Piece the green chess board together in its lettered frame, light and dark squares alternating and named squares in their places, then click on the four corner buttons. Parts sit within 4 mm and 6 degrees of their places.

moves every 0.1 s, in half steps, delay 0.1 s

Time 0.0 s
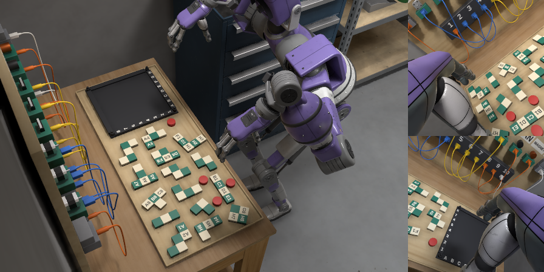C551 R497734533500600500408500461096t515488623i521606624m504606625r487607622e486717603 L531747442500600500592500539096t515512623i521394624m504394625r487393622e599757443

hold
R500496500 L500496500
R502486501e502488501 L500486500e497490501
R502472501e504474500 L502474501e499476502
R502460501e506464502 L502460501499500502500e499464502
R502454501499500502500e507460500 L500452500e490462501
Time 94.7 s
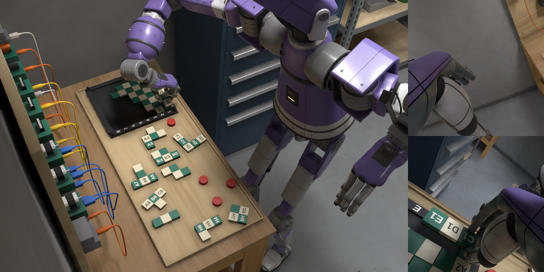C551 R472798538502600502586497550023t515528624i524566625m506565625r490542556e480717578 L589705383500600500576500565096t515512623i521394624m504394625r487393622e669694416

R482518528
R490516515t500514496i499493498r500501500
R497514506
hold
R500504500500500502500
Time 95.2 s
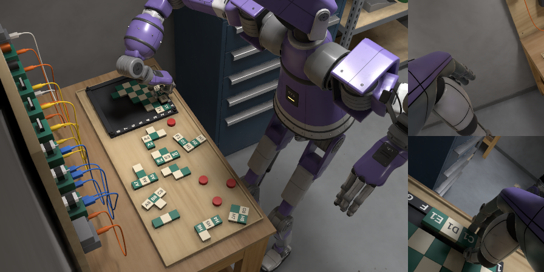C551 R469802543502600502586497550023t515528624i524565625m506565625r490543556e481718579 L589705382500600500576500565096t515512623i521394624m504394625r487393622e669694416

hold
hold
hold
R500502500
R500504500502502500500
R500506500
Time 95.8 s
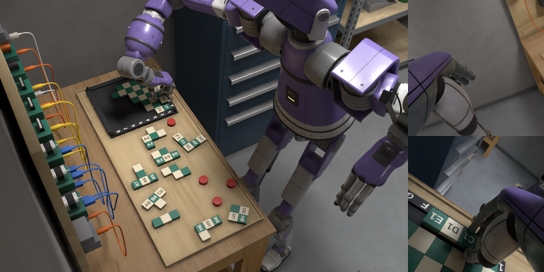C551 R469803543501600503587498550023t515528624i524565625m506565625r490543556e481718579 L589705382500600500576500565096t515512623i521394624m504394625r487393622e669694416

R500506500
R498504498
hold
R498500498
hold
hold
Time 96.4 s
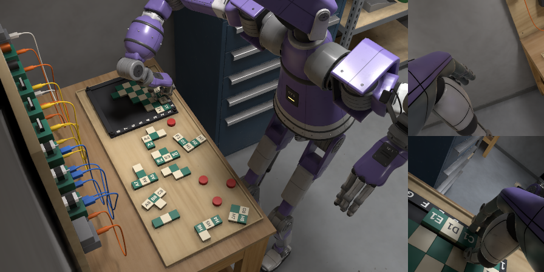C551 R469804543501600503587498550023t515528624i524565625m506565625r490543556e480719578 L589705382500600500576500565096t515512623i521394624m504394625r487393622e669694416

hold
R498500498
R496500497
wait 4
Rt500507498i500497499m500496499
Rt500501500i500499500m500499500
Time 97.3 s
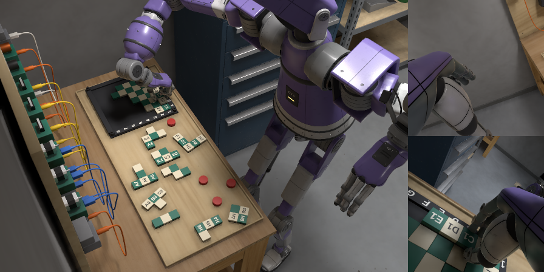C551 R468804542501600503587498550023t515528624i524565625m506565625r490543556e480719578 L589705382500600500576500565096t515512623i521394624m504394625r487393622e669694416

Rt500499500i500501500m500501500
Rt500499500i500502500m500502500
R500502500t500498500i500503500m500502500
Rt500497500i500503500m500503500
Rt500496500i500503500m500503500
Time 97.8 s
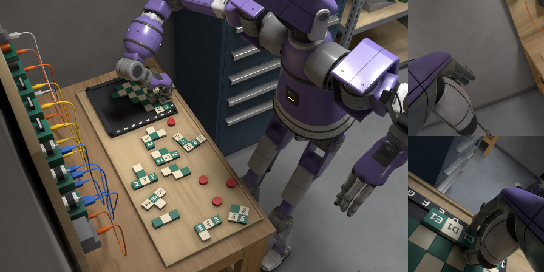C551 R468804542501600503587498550028t515525624i524569625m507568626r490543556e480719578 L589705382500600500576500565096t515512623i521394624m504394625r487393622e669694416

Rt500495500
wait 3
Rt500498500
R500498500
R500494500
R500494500t500500501r500499502
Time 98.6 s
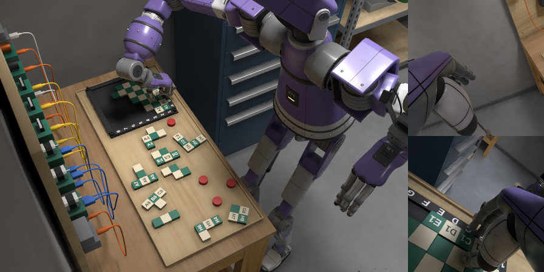C551 R469803542501600503587498550035t515521624i524571625m507571626r490543556e480719578 L589705382500600500576500565096t515512623i521394624m504394625r487393622e669694416

Rt500501500r500499505
Rm500501500r500497506
Rt500501500r500498506
Rr500499505
R500496500t500495500i500506500m500506500
